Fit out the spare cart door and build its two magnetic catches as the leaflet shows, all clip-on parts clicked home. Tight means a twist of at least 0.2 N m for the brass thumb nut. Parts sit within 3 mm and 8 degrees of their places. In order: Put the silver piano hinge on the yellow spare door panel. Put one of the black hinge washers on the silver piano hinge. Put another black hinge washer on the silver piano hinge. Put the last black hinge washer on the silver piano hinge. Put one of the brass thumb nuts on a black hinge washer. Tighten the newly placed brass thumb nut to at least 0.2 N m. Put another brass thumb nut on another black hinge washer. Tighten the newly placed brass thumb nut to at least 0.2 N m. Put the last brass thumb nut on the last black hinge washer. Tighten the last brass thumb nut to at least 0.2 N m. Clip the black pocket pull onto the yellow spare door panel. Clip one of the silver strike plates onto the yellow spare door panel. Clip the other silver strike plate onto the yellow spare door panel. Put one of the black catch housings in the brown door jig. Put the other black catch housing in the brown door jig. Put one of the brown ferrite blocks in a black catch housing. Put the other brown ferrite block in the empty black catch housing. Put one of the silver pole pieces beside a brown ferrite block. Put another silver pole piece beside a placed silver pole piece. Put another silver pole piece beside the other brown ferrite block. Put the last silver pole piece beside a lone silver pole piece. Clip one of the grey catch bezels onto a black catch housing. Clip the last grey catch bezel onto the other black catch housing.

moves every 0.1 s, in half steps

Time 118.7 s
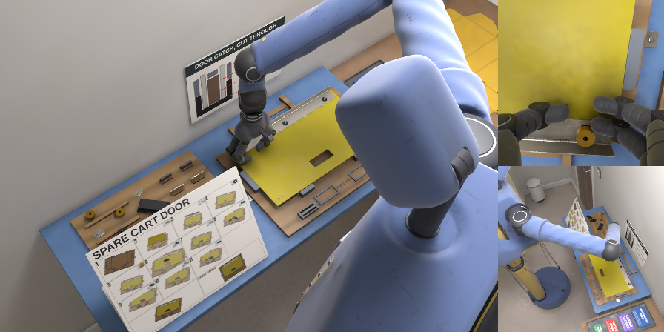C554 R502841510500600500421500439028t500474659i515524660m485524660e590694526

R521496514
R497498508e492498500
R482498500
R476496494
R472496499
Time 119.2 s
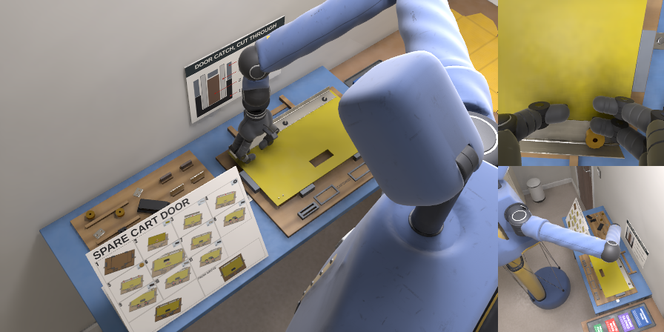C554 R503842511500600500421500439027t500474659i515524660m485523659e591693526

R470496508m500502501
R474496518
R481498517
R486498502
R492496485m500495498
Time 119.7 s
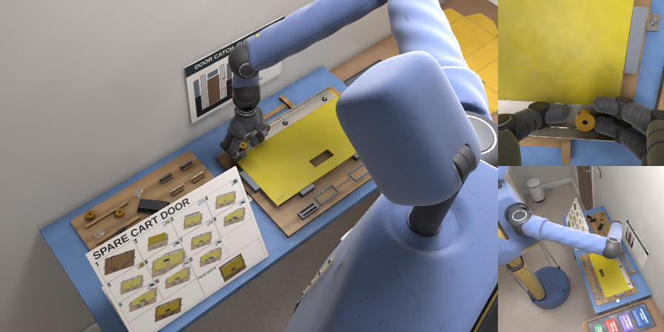C554 R496842514500600500421500439029t500474659i515524660m485527661e585694526

R513496472
R534496469m500499500e524500500
R544496490e538494501
R542496511
R519496515
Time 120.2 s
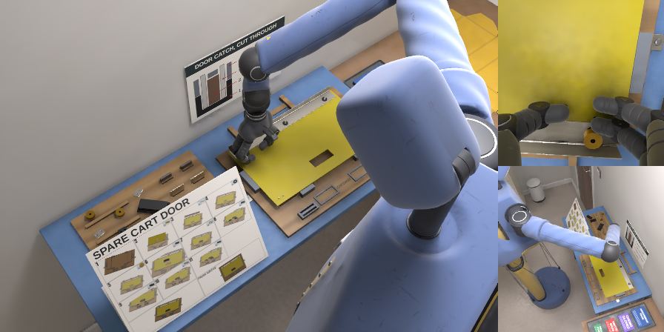C554 R504841511500600500421500439028t500474659i515524660m485524660e593693526

R497498508
R483500499
R476498494m500501500
R473496500
R470496508m500503501
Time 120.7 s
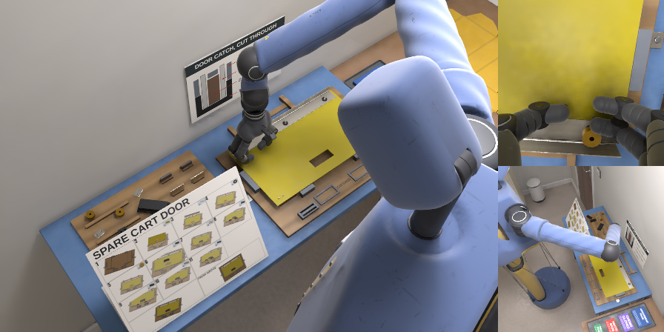C554 R501841511500600500421500439028t500474659i515524660m485524660e590694526

R472496517m500501500
R479498519
R484496503m500496499
R489496485
R511496474m500496499e503496500
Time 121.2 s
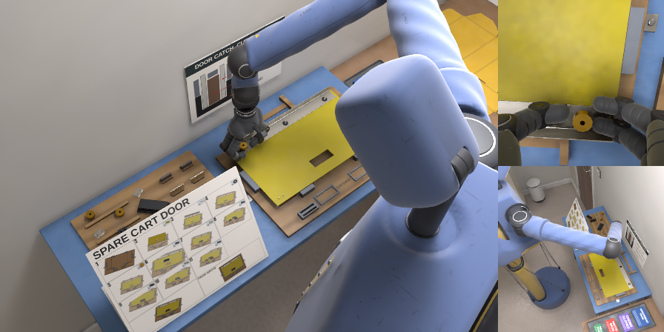C554 R496842514500600500421500439029t500474659i515524660m485526660e585694526

R534496472m500499500e524496500
R544494490
R542498508
R521498514
R497498508
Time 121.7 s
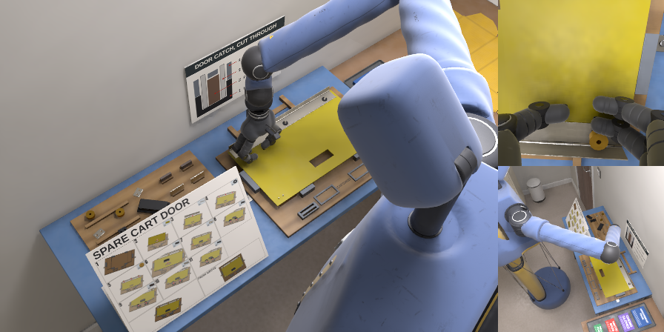C554 R505841512500600500421500439028t500474659i515524660m485524660e593693526

R482496500
R476496494
R472496498
R470496508
R472496517m500501500
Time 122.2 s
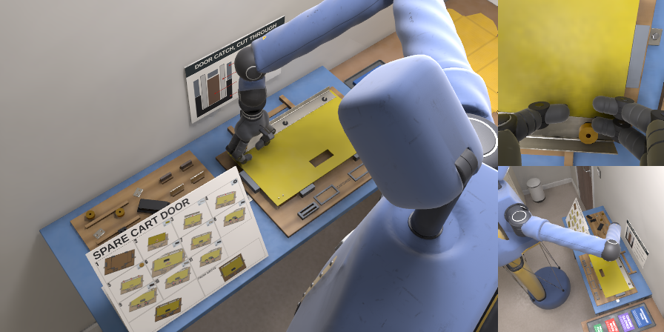C554 R500841512500600500421500439030t500474659i515524660m485527661e588694526

R479496519
R484496503
R492496485m500496498
R513496472e503498500
R533494471m500499500
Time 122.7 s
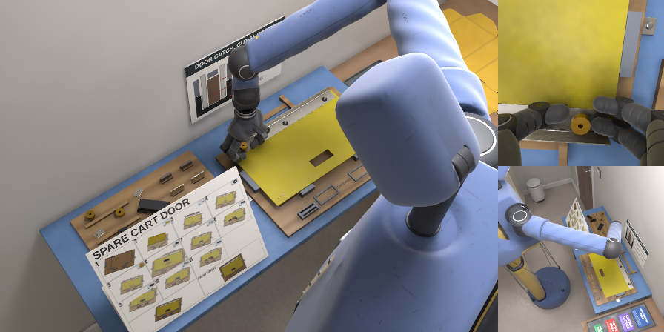C554 R497842511500600500421500439028t500474659i515524660m485525660e586694526

R543494491
R542498511
R522500515
R497498508
R483496499
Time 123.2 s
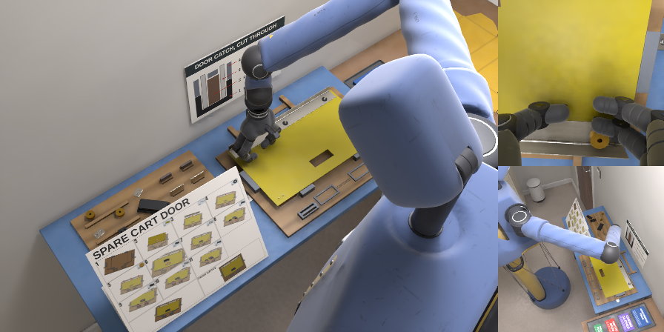C554 R504842512500600500421500439028t500474659i515524660m485524660e593693526

R476496494
R472496499
R468494507
R471496518m500501500
R479498519m500498499e479498500
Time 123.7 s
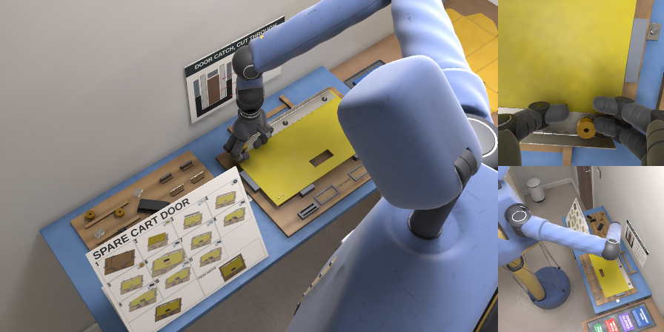C554 R498841513500600500421500439030t500474659i515524660m485528661e587694526

R484496503m500496499
R489494485
R513496472m500497499
R534496472
R544496490
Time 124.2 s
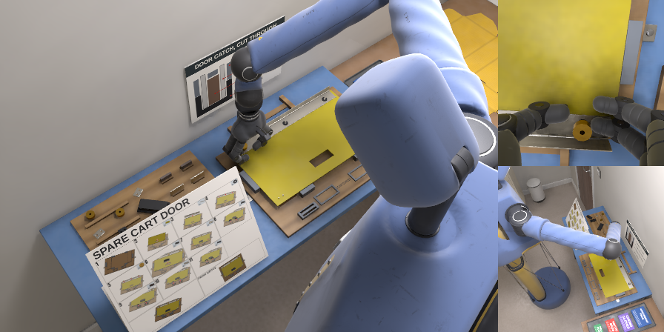C554 R498842511500600500421500439028t500474659i515524660m485524660e588694526

R542496508m500501500
R521498514
R495498510
R482496500e479500500
R476496494e477496502
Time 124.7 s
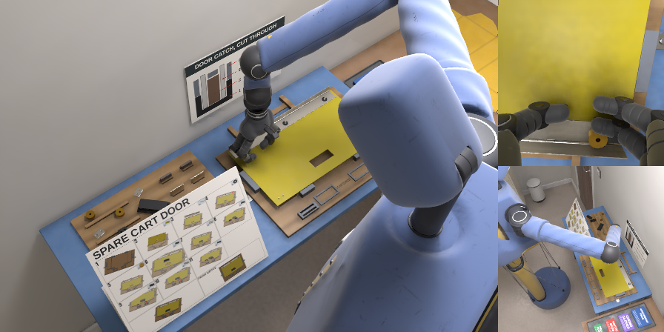C554 R504842512500600500421500439028t500474659i515524660m485524660e592694526

R472496498m500501501
R470496508
R475496517
R481498517m500497499
R484496503m500496499
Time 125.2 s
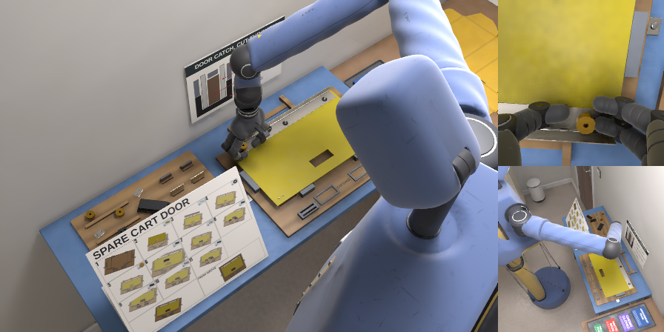C554 R497842514500600500421500439030t500474659i515524660m485528661e586694526

R488496487m500495498
R495496486
Rm500499500
hold
Rm500501500
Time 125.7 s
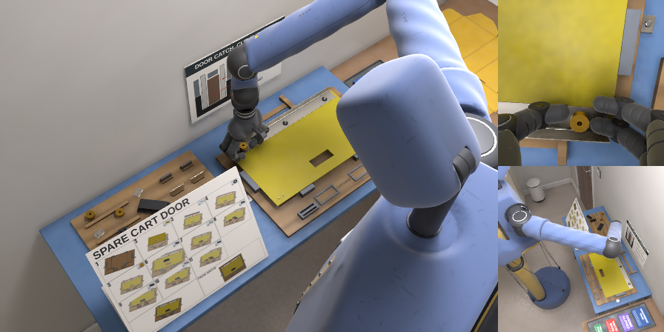C554 R495841513500600500421500439028t500474659i515524660m485524660e584694526

R503496494
R518496484
R535496476
R546498488e540498499
R543498509e537494499
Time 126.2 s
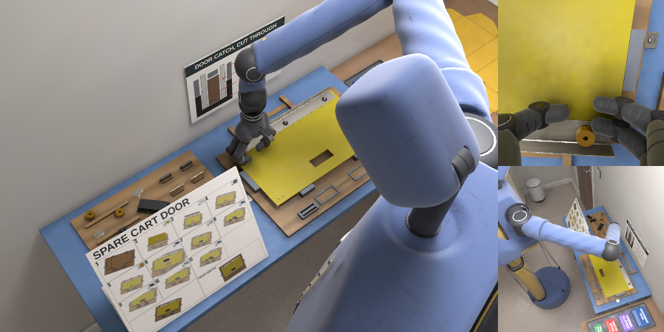C554 R502841510500600500421500439028t500474659i515524660m485524660e590694526

R521496514
R497498508
R482498500
R476498494
R473496500m500501501
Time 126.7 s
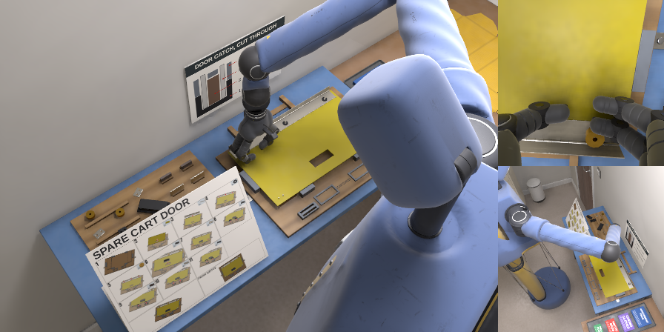C554 R503842512500600500421500439027t500474659i515524660m485523659e591693526

R471496507
R474496516m500500501
R479498519
R483496505m500496499
R491496487
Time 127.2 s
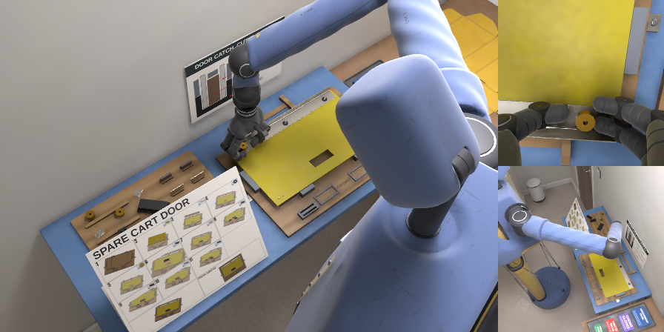C554 R497842514500600500421500439030t500474659i515524660m485528662e585694526

R513496472m500496499
R534496469m500499499e527498500
R546496488
R542496511m500501500
R521498514
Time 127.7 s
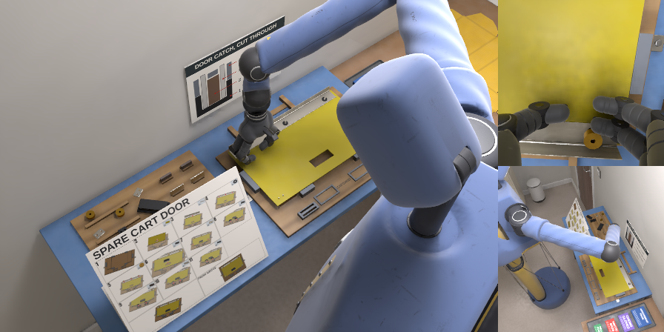C554 R503841511500600500421500439028t500474659i515524660m485524660e593693526

R495498510
R482496500
R476496494
R472496499
R470496508
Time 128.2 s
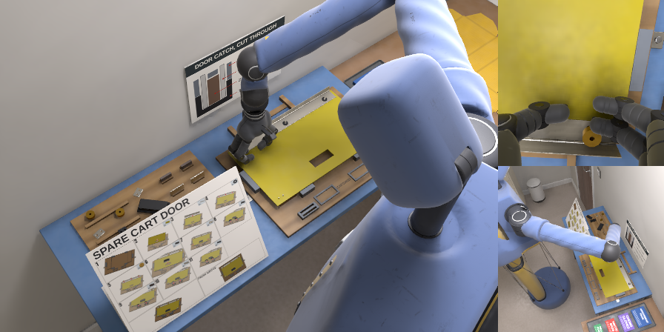C554 R502842511500600500421500439027t500474659i515524660m485523660e590694526

R472496517
R478496520
R484496506e482496500
R492496485m500496499
R511494471m500497499
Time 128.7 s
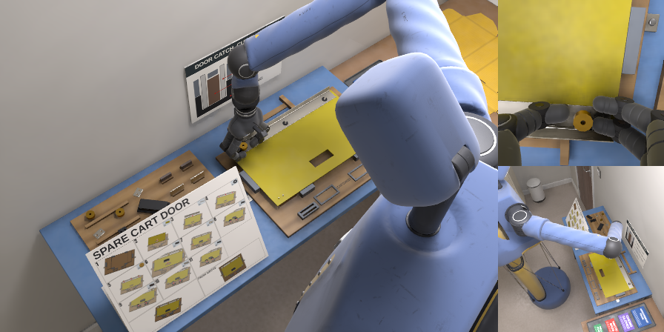C554 R496842514500600500421500439029t500474659i515524660m485526661e584693526

R534496469
R546496488m500500499
R542496511
R519498515m500501500
R495498510
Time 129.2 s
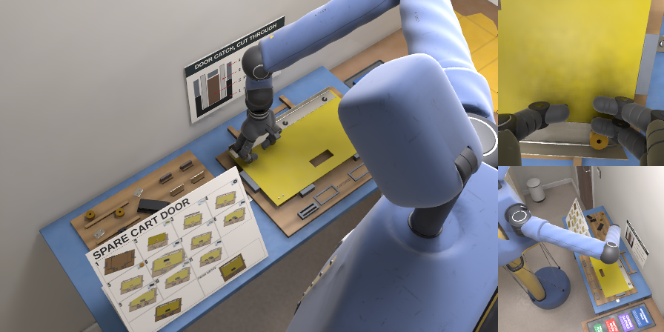C554 R505841512500600500421500439028t500474659i515524660m485524660e593693526

R482498500
R476496494
R472496499
R468496507m500503502e472496501
R469494517
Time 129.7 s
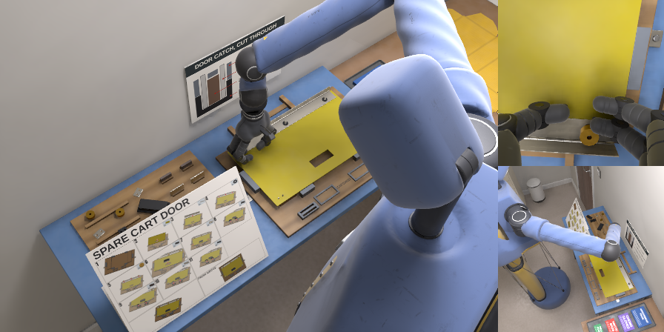C554 R500842511500600500421500439028t500474659i515524660m485525660e588694526

R473494521m500501501
R483498508
R488498489m500497499
R495496486
R499494490
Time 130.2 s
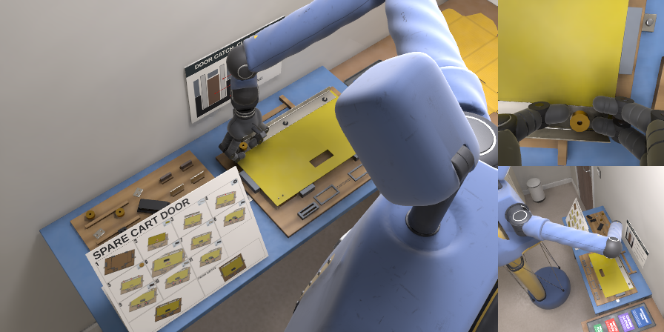C554 R495842513500600500421500439029t500474659i515524660m485526661e584694526

hold
hold
R499480499
R496462496
R473460482500496500500
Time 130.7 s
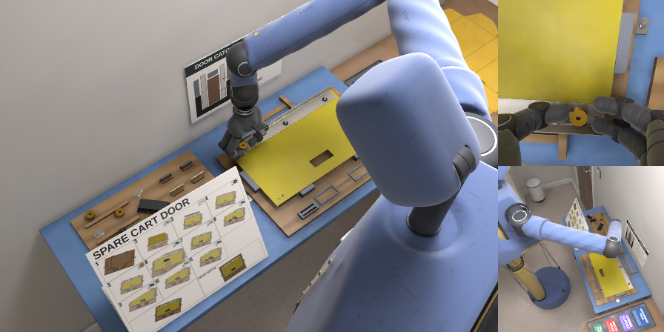C554 R495837512500600500421500439029t500473659i515524660m485525661e585692526

R444472462500494500500e439492498
R417486446501490499500e407500495
R399498438501488499500e391510490
R396504435500488500500e389518484
R396504435500488500500e393514480
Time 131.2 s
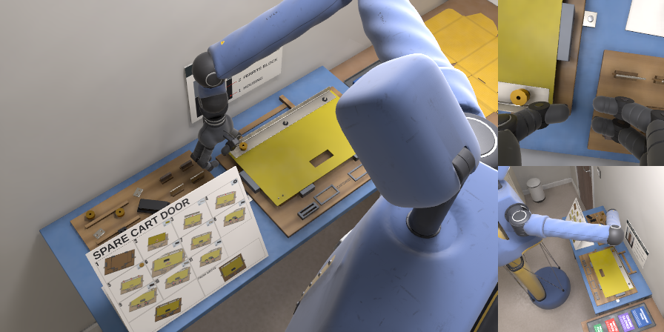C554 R472835499500600500427500432029t500473659i515524660m485525661e561692524

R400504434500488500500e391512474
R397504434500488500500e391514469
R396502435501490501500e391518463
R397504434501490501500e396518459
R397504434499488501500e400518455
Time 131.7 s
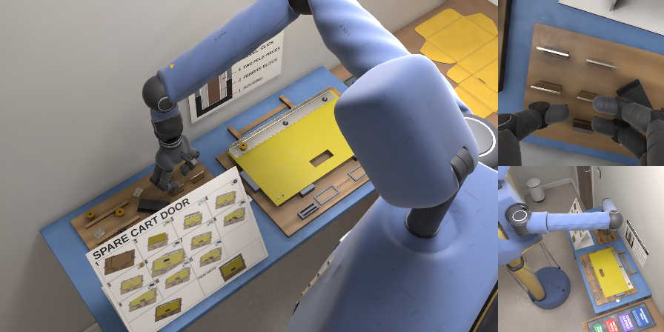C554 R443837481501600500434500425029t500473659i515524660m485525661e530695514

R396504435499488501500e401516449
R397504437501488501500e401516444
R399504435501488501500e401518438
R407502438501490501500e414516440
R419502446501490501500e429516445
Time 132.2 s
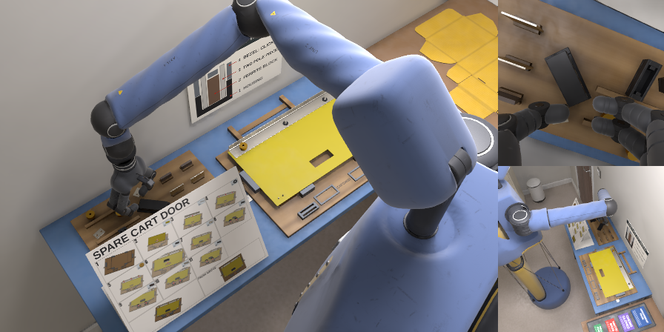C554 R415839463501600500443500418029t500473659i515524660m485525661e503699498

R442508463e447518456
R468512480501496501500
R489508491
hold
hold
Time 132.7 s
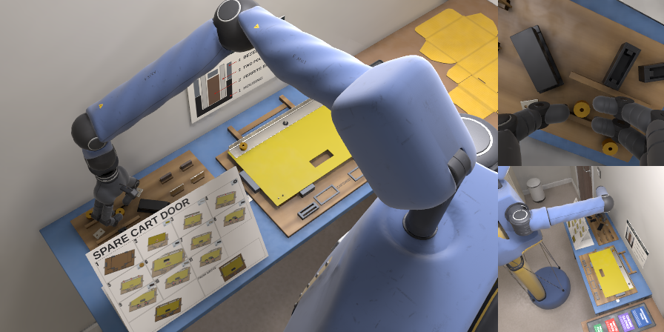C554 R406841458501600500446500416029t500474659i515524660m485525661e495701492

hold
hold
R497510494
R499520493
R500522494
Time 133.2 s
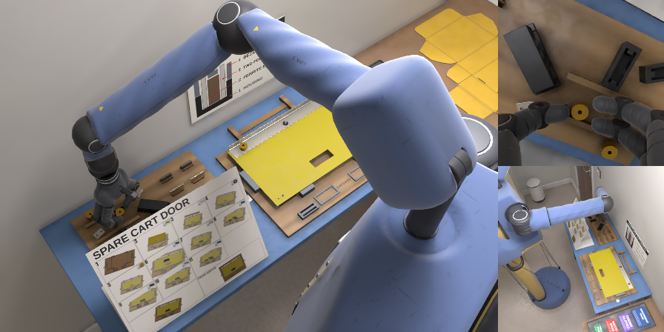C554 R406844458500600500446500416029t500474659i515524660m485525661e494703491

R500514497
R500504497
R500498497
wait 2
Rt500505500i500495501m500494500
hold
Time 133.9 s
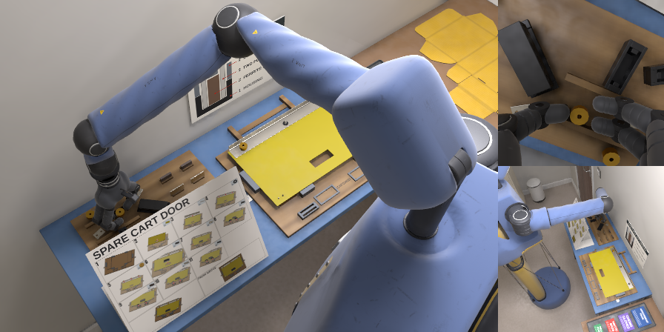C554 R406846458500600500446500416027t500474659i515524660m485524661e494705490

Ri500495500m500494499
Rt500503500i500495500m500495500
Rt500503500
Rt500499499i500499499m500499499
Rt500501498i500499499m500498498
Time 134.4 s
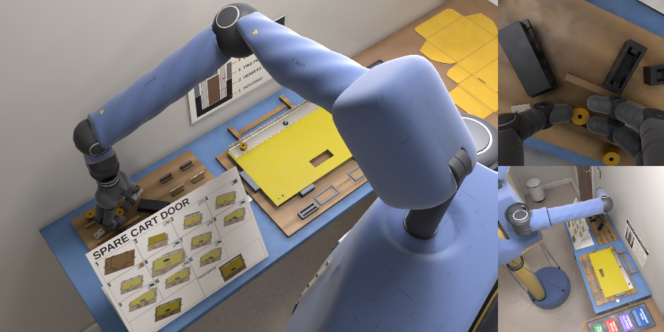C554 R406846458500600500446500416017t500479659i515517660m485519661e494705490

hold
R500492497t500503499i500497499m500496499
R500482497t500503499
R500474497t500504499m500496499
R500468497i500498499m500495498
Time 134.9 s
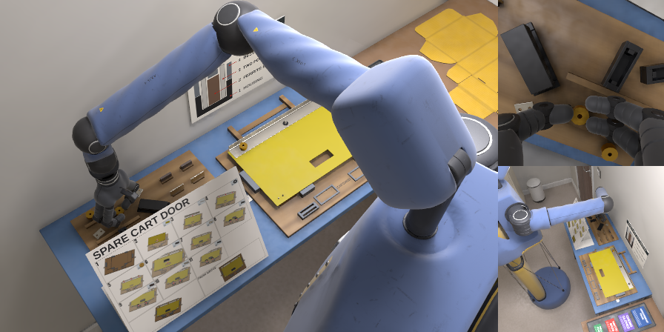C554 R406843458500600500446500416015t500479658i515515659m485518660e494703491

R500474497t500505498i500498499m500494498
Rt500506498i500497500
R501496499t500506497i500497499m500493497
Rt500507497m500492497
Rt500506497i500499500
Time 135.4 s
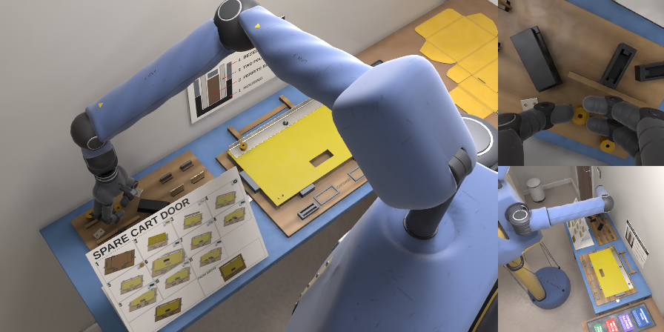C554 R406840458500600500446500416013t500480659i515511658m485518661e495701492

R502498496t500505497
Rt500504498i500501501m500493497
Rt500503498
Rt500502499i500502501m500494498
Rm500495498
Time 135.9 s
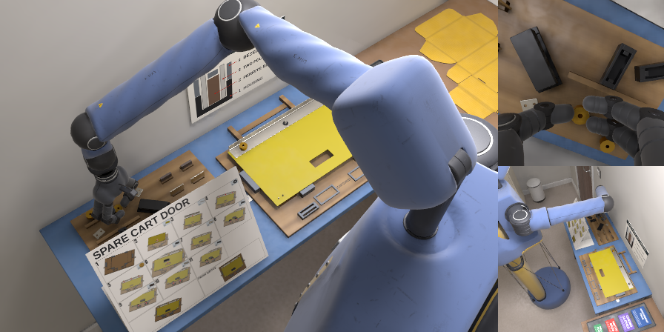C554 R406840458500600500446500416013t500479659i515512659m485518661e495701492

Rt500502499i500502501
hold
R503494497t500502499m500496499
R503480497
R508462503e509478510
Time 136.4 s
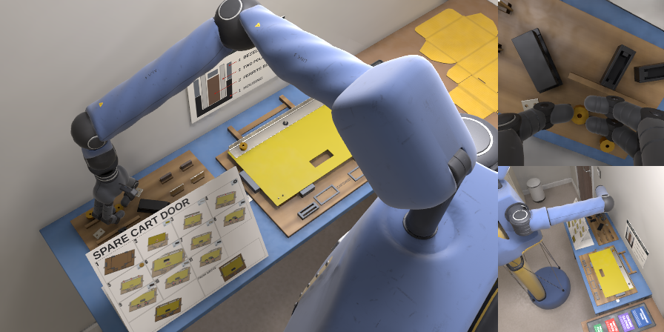C554 R406839457500600500446500416014t500479660i515513659m485517661e495700492

R530452521500504500500m500497498e531470529
R556452538500506500500e554470545
R578470554497506500500i500501500e574478555
R591488566499508499500e586488557
R598498570500508500500e591498556
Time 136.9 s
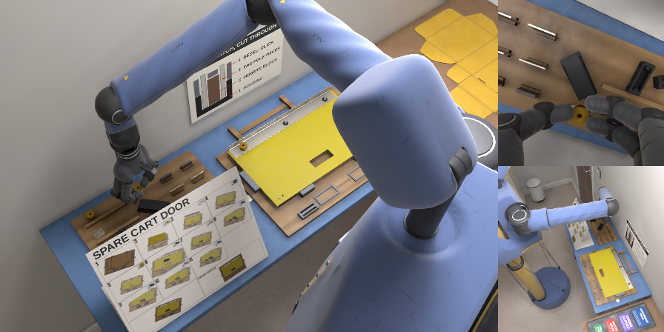C554 R423830470500600500442500419014t500479660i515514660m485517661e512693505

R598500568500508500500t500503498e592496552
R597496569499508499500i500499500m500496499e592494546
R597494569499508499500t500504498e594494542
R597496569500510500500m500495498e596496538
R598498568501510499500e600500534
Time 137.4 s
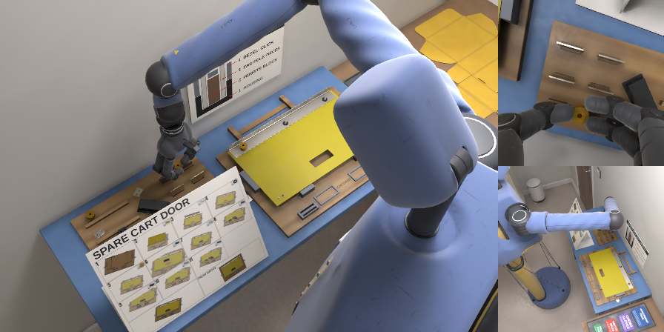C554 R450830490499600500435499424014t500479659i515514659m485518661e540690519

R598496570501508499500t500503498e598498528
R598498570499508499500m500496498e596494524
R596498567499508499500
R597498566501508499500
R597496569501508499500
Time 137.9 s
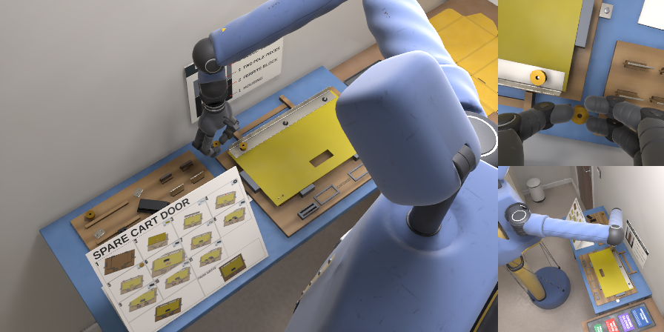C554 R474830508500600500430500429014t500479659i515513659m485518661e569688525

R597496569500508500500
R597496569500508500500e592492503
R597496569501510499500e588488499
R594496569501510499500e585496496
R596498567501508499500e585502493
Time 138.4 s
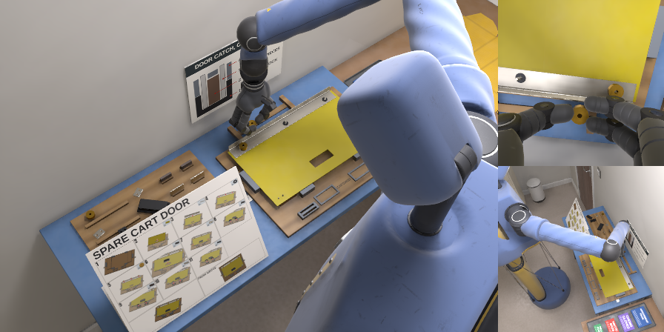C554 R504830531500600500424500435014t500479659i515513659m485518661e597686526

R589498563500508500500e574500493
R577496552499506499500
R551506535501504499500
R527518516
R508510503
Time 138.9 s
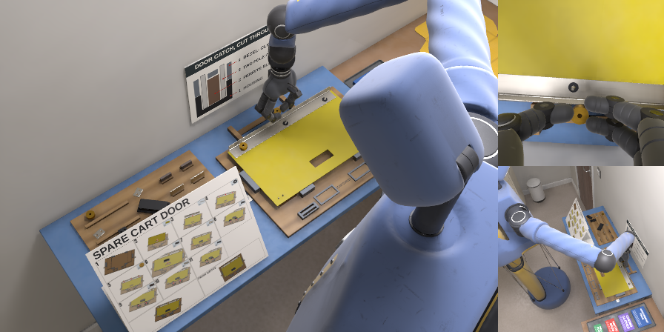C554 R522833543500600500421500439014t500479659i515513659m485518661e611687524

hold
hold
hold
R501496499
R502496496
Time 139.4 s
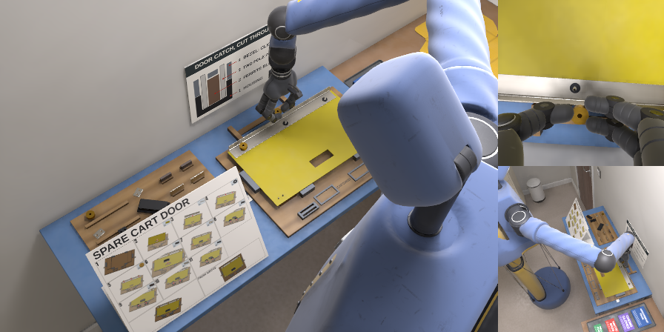C554 R522833544500600500421500439014t500479659i515513659m485518661e611687524

R508498485e511516498
R520500471e527524494
R535502452
R544502439
R547504436
